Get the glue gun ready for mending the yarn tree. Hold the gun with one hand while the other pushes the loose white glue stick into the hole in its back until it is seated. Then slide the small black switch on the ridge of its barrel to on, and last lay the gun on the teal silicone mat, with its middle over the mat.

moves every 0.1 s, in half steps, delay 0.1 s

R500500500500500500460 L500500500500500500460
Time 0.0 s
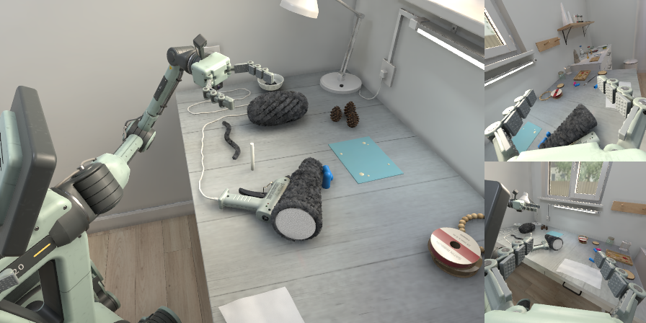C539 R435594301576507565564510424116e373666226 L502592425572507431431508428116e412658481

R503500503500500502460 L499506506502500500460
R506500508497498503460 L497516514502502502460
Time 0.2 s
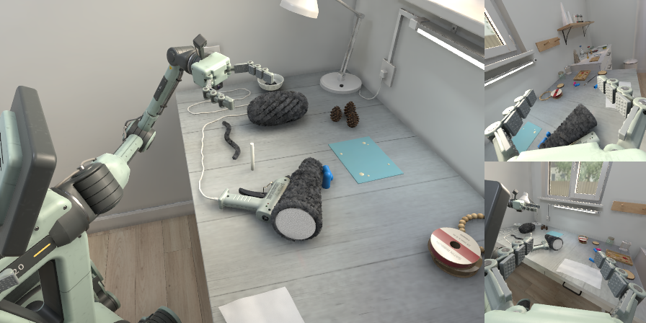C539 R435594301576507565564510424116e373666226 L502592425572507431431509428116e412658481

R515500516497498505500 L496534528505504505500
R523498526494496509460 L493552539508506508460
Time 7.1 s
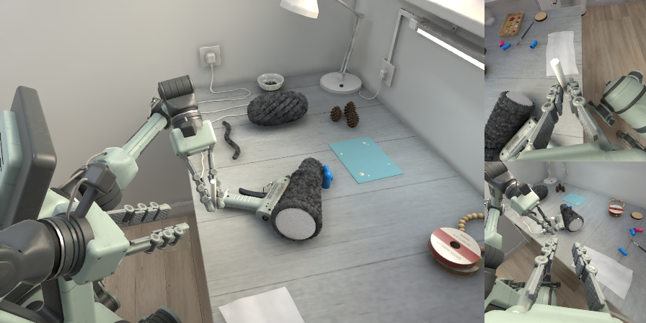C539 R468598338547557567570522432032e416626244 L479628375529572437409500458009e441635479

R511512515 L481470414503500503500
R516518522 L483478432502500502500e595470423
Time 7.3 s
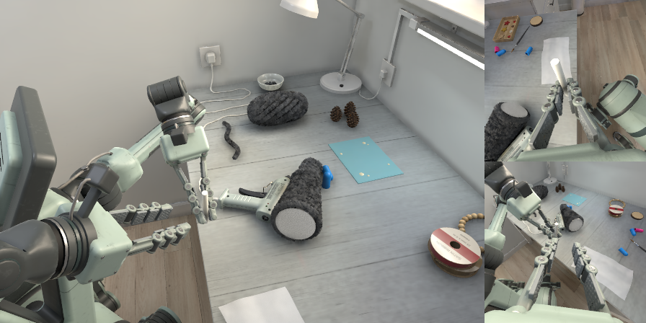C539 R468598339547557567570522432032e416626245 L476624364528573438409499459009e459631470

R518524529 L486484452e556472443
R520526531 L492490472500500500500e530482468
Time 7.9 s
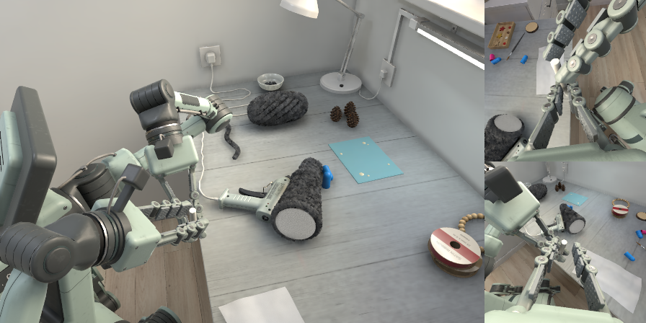C539 R474605347547557567570522432032e421629249 L473620352527574439409499458009e475625456

hold
R500500500
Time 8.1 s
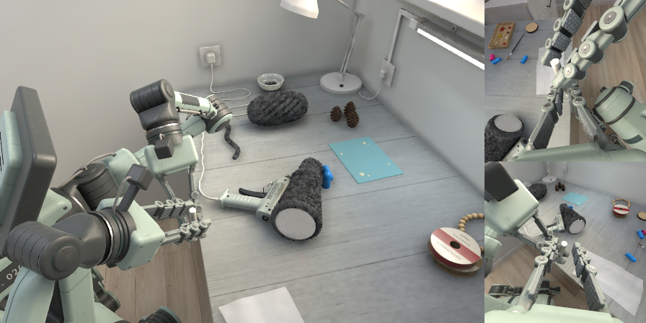C539 R475606348547557567570522432032e421629249 L473620352527574439409499458009e475625456

hold
R500500500500500500468
R500498502
R499496506
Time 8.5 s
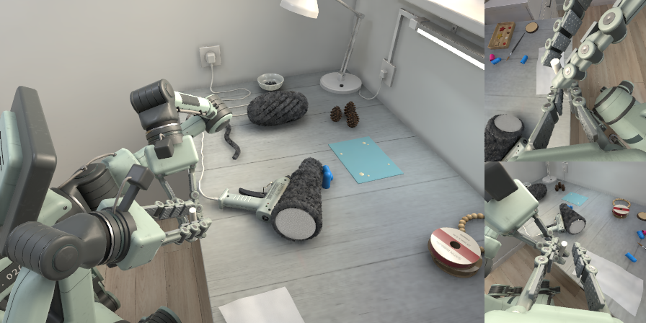C539 R475606348547557567570522432032e421629249 L473620353527574439409499458009e475625456

R498496508
hold
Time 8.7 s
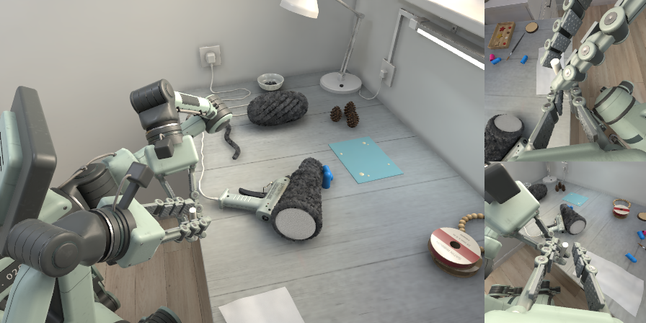C539 R474606349547557567570522432030e421629250 L473620353527574439409499458009e475625456

hold
hold
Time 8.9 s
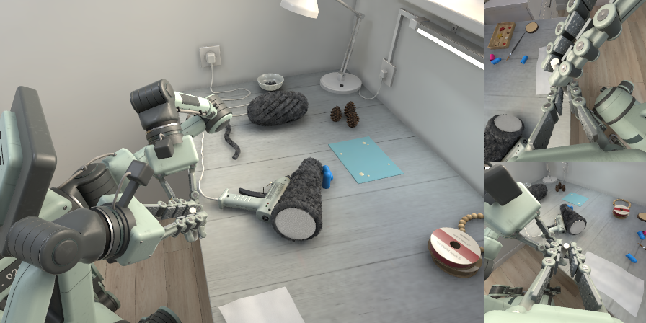C539 R474606349547557567570522432010e421628250 L473620353527574439409499458009e475625456

hold
hold
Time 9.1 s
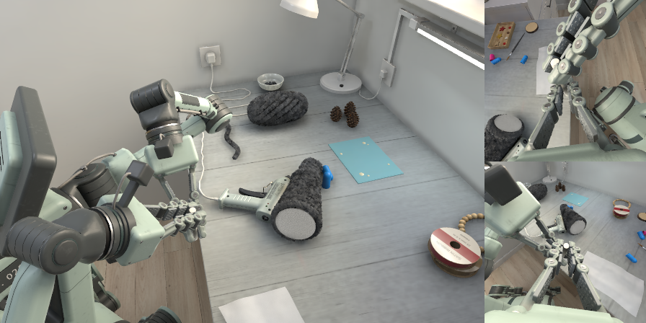C539 R474606349547557567570522432009e421628250 L473620353527574439409499458009e475625456

hold
L500500500500500500534
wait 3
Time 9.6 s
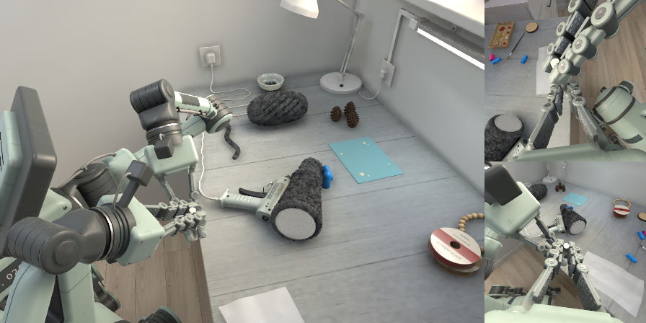C539 R474606349547557567570522432009e421628250 L473620353527575439409499458009e475625456

hold
hold
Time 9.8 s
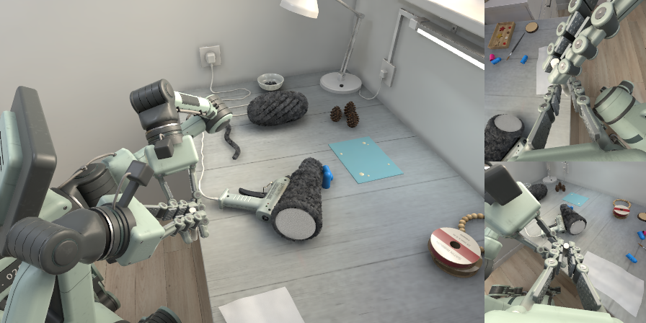C539 R474606349547557567570522432009e421628250 L473620353527574439409499458024e475625456

hold
hold
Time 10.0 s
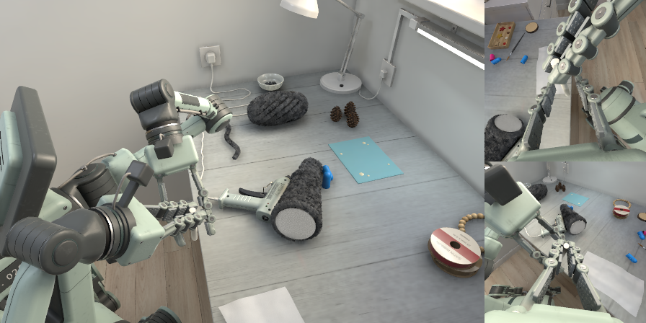C539 R474606349547557567570522432009e421628250 L473620353527574439409499458043e475625456

hold
L497494503
L495488511
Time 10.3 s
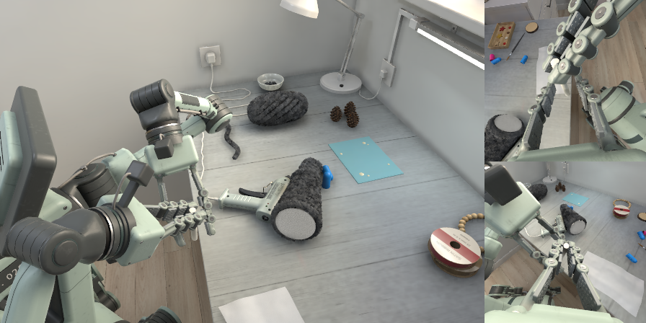C539 R474606349547557567570522432009e421628250 L473620353527575439409499458043e475625456

L493480521
L493478531502498502500
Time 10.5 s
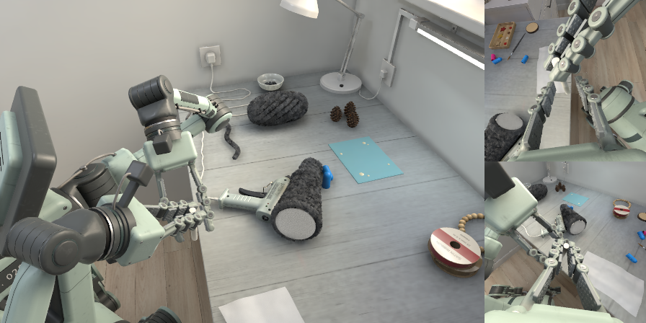C539 R474606349547557567570522432009e421628250 L473618354527574439409499458043e474625456

L496486544505492505500
L501500560508486510500
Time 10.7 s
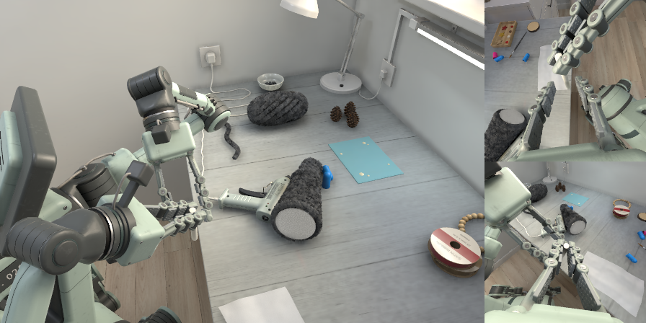C539 R474606349547557567570522432009e421628250 L472616358527575440410498457043e473625457

L508518574511478513500
L516534584515472516500
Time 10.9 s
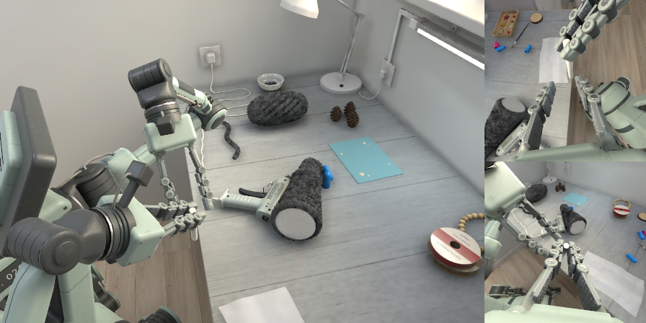C539 R474606349547557567570522432009e421628250 L472616366527578444413496451043e471625460

L520548591516470520500
L521554595518468520500
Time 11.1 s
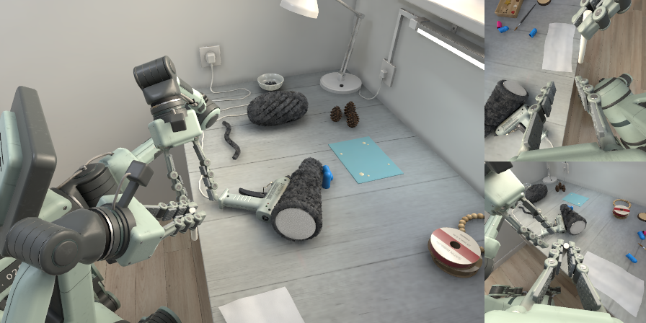C539 R474606349547557567570522432009e421628250 L474621375528583452419493441043e466628465

L521556595518466520500
L521556595518464520500
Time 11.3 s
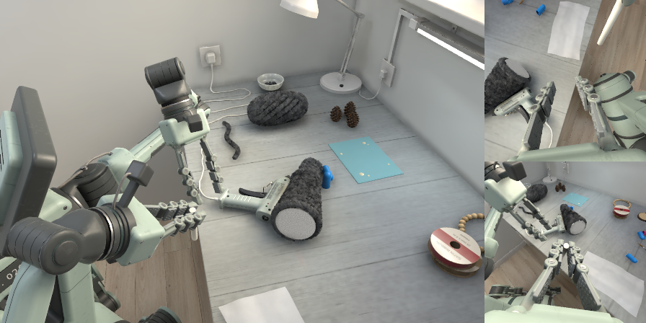C539 R474606349547557567570522432009e421628250 L477627386527588460428491431043e458631470

L523556596518466519500
L521554595520466519500
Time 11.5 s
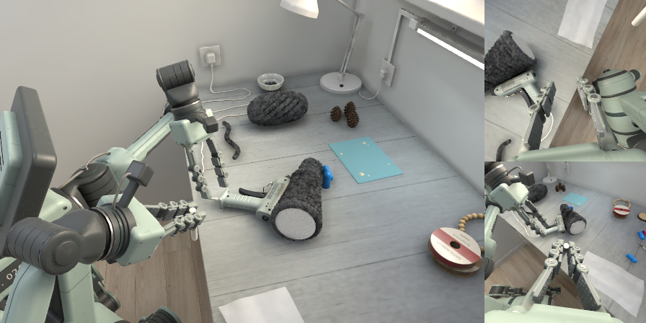C539 R474606349547557567570522432009e421628250 L479633396524592470438490422043e450633475

L520554591520466521500e429492525
L520556583518468519500e421470523
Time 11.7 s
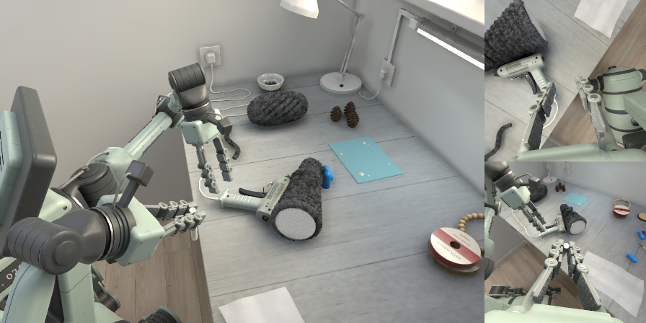C539 R474606349547557567570522432009e421628250 L482639407520596479450492414043e442635478

L517554569517470516500e429456517
L513552550515474514500e451456507
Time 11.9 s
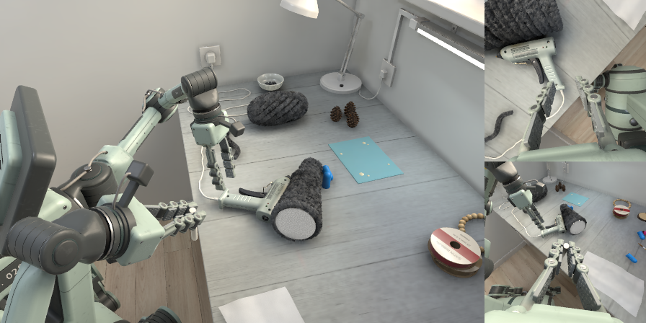C539 R474606349547557567570522432009e421628250 L484646416515598487461494408043e433631481

L510544529512478511500e471458502
L505538513508484508500e482462498
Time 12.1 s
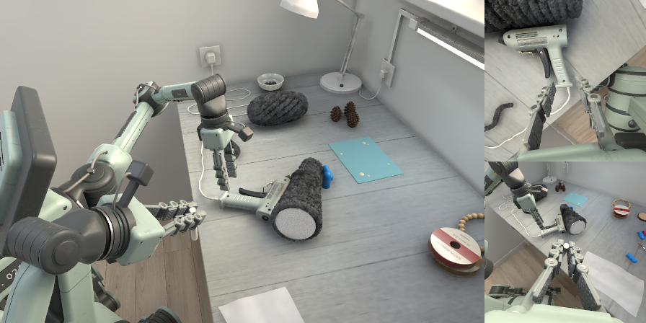C539 R474606349547557567570522432009e421628250 L485651420510599493470497405043e427627482

L503526505505490505500e491468496
L502516502503494503500e494482499
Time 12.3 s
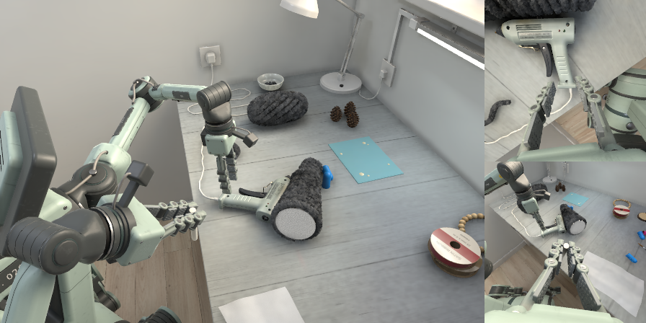C539 R474606349547557567570522432009e421628250 L485655422507600497475499403043e425622482

Le498494500
L500502498
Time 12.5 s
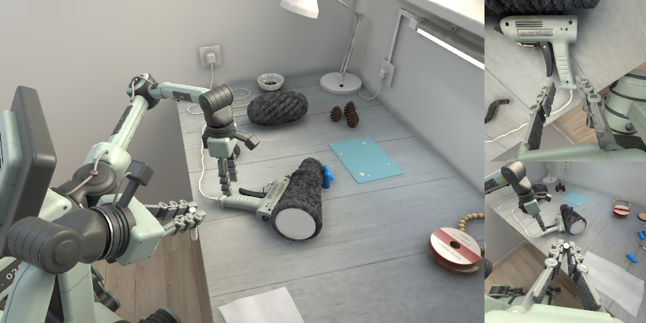C539 R474606349547557567570522432009e421628250 L485656422507600498477499403043e425620482

hold
hold
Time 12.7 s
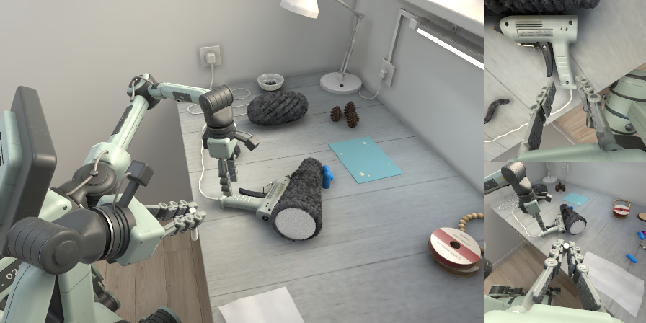C539 R474606349547557567570522432009e421628250 L486656422507600498477499403043e425620482

L500504500
L500510498
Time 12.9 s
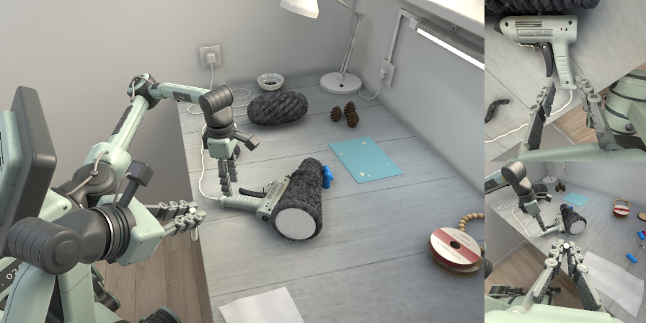C539 R474606349547557567570522432009e421628250 L486656421507600498477499403043e425620482

L503520497
L503528497
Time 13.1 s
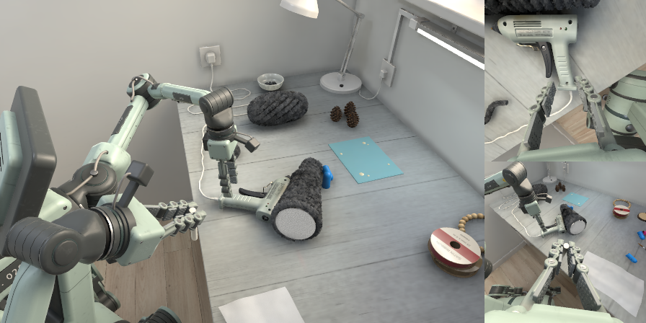C539 R474606349547557567570522432009e421628250 L486658421507600498477499403043e425620482

L502534498
L504536499
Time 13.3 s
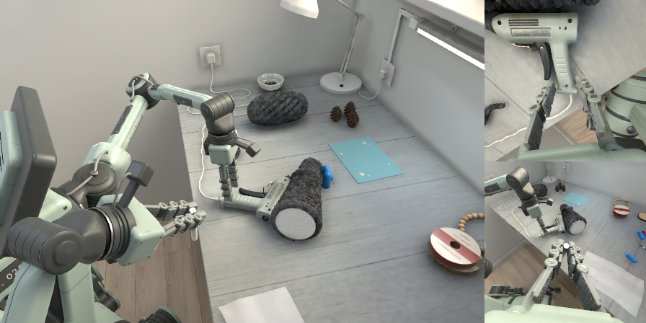C539 R474606349547557567570522432009e421628250 L486661421507600498477499403043e424620482

L504536499
L502532498
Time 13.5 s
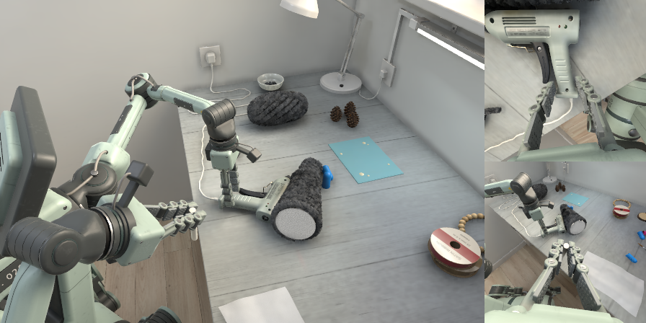C539 R474606349547557567570522432009e421628250 L487666421507600498477499403043e424620482

L500522500
L500512500
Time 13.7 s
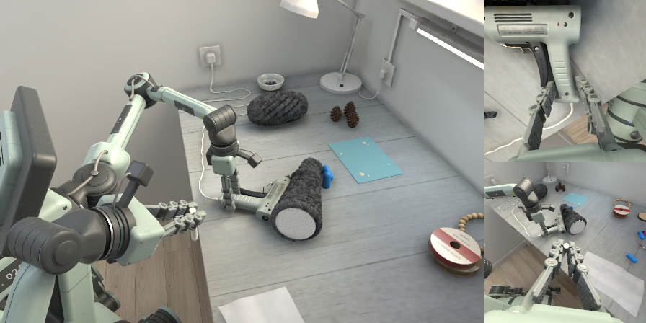C539 R474606349547557567570522432009e421628250 L487669421507600498477499403043e423619482

L500506500
hold
